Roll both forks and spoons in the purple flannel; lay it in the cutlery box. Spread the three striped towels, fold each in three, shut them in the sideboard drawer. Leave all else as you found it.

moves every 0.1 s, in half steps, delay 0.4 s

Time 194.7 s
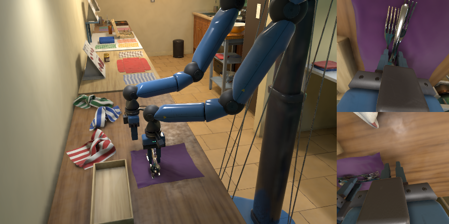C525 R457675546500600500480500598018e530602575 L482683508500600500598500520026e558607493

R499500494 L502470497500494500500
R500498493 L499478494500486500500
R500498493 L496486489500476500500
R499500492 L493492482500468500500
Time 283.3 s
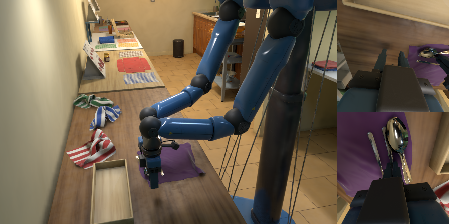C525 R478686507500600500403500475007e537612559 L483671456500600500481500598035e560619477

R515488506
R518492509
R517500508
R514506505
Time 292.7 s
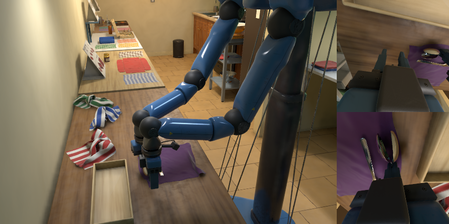C525 R471685502500600500407500464003e529605552 L483671456500600500481500598035e560619477

R502490501
hold
R501498498
hold
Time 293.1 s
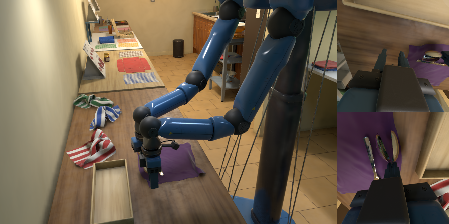C525 R472682502499600499407499464002e531607554 L483671456500600500481500598035e560619477

hold
hold
hold
R502496501
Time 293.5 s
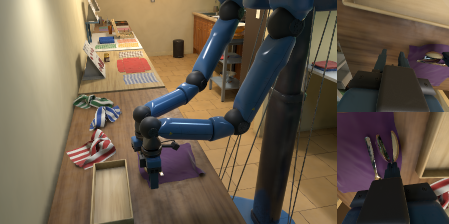C525 R472681502500600500407500464002e531607554 L483671456500600500481500598035e560619477

R506494502
R512490504500502500500
R518486506500504500500
R521488508500506500500
R527492510501506498500
R530496510500506500500
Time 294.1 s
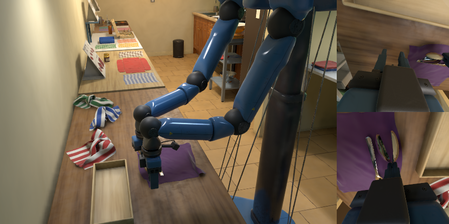C525 R473680502499600500407499464002e532608555 L483671456500600500481500598035e560619477

R530498510500506500500
R530498513501506498500
R530498510500506500500
R530500510500506500500
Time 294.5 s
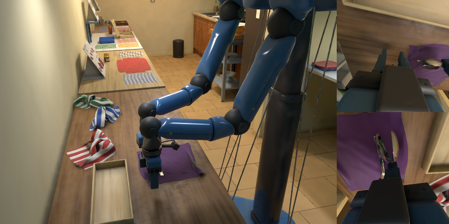C525 R479678504499600500405499468002e538612559 L483671456500600500481500598035e560619477

R530504510500506500500
R528510509
R526514509500504500500
R516514505
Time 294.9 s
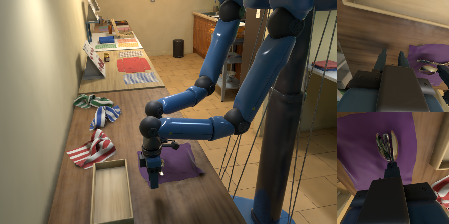C525 R485678506499600500404499472002e542615561 L483671456500600500481500598035e560619477

R506514502
R502512501
R500508500
R501506498
